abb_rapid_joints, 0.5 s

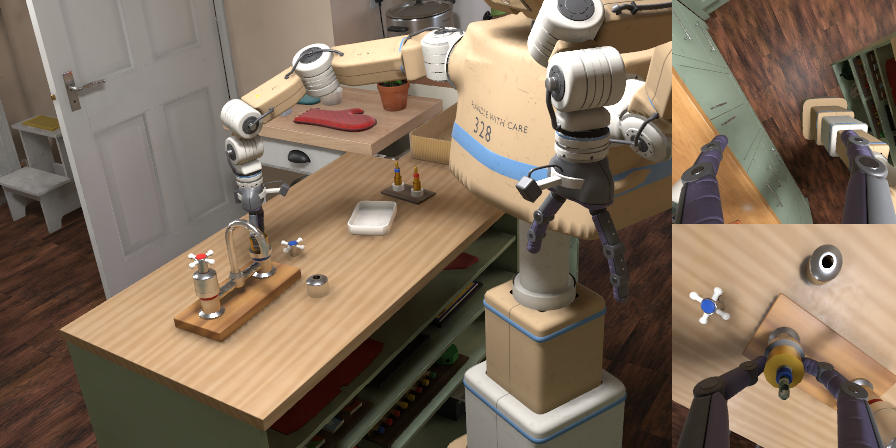R joints 83 54 -107 57 -68 8 37, 403 -529 120, 0 0 -100, 51 86 0, 35, tips 0 -26 145, 0 26 146. L joints -23 146 23 81 -84 51 -162, 366 455 483, 2 0 -100, 0 -100 0, 126, tips 0 75 146, 0 -74 147. Torso joints 665. Base. Camera 1002 1103 1015, -39 -80 -45, -87 49 -10
T_ROB_R: MoveAbsJ [82.6,53.5,-106.8,57.3,-68.1,8.1,36.9], vmax, fine, tool0;
T_ROB_R: g_MoveTo 34.7;
T_ROB_R: Set_thumb [0.0,-25.5,144.9];
T_ROB_R: Set_index [0.0,25.8,145.8];
T_ROB_L: MoveAbsJ [-22.6,146.3,22.8,81.0,-84.3,51.1,-162.2], vmax, fine, tool0;
T_ROB_L: g_MoveTo 126.1;
T_ROB_L: Set_thumb [0.0,74.5,146.0];
T_ROB_L: Set_index [0.0,-74.1,146.5];
Set_torso [665.4];
Set_base [0.0,0.0,0.0];

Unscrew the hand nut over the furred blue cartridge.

T_ROB_R: MoveAbsJ [89.0,52.1,-121.1,59.5,-61.3,15.2,-23.2], vmax, fine, tool0;
T_ROB_R: g_MoveTo 20.3;
T_ROB_R: Set_thumb [0.0,11.4,124.9];
T_ROB_R: Set_index [0.0,-25.9,113.1];
T_ROB_L: MoveAbsJ [-22.6,146.4,22.7,80.9,-84.3,51.1,-162.2], vmax, fine, tool0;
Set_base [0.1,0.1,0.0];
